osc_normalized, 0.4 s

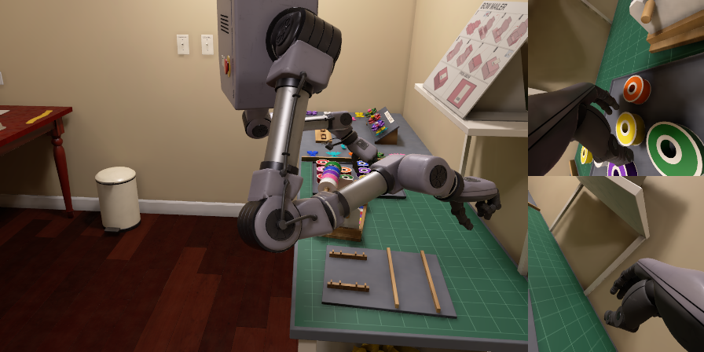R 410 -309 217, 42 0 -91, 88 25 41, 30, tips 15 24 124, 22 69 125, 5 69 126, -11 40 66, -27 38 59. L 487 382 49, 33 21 -92, -53 85 0, 72, tips 15 -3 124, 24 -90 125, 5 -90 125, -11 -40 66, -27 -38 59. Base. Camera -234 -1056 670, 20 90 -38, 98 -22 0

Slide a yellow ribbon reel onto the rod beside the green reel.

[0.000, 0.000, 0.000, 0.000, 0.000, 0.000, 0.38, 0.000, 0.000, 0.000, 0.000, 0.000, 0.000, 0.000, 0.000, 0.000, 0.000, 0.000, 0.000, 0.000, 0.000, 0.000, 0.005, -0.002, -0.122, 0.000, 0.000, 0.000, 0.07, 0.000, -0.086, 0.000, -0.008, 0.065, 0.000, 0.000, 0.086, 0.000, 0.000, 0.000, 0.000, 0.000, 0.000, 0.000, 0.000, 0.000, 0.000]
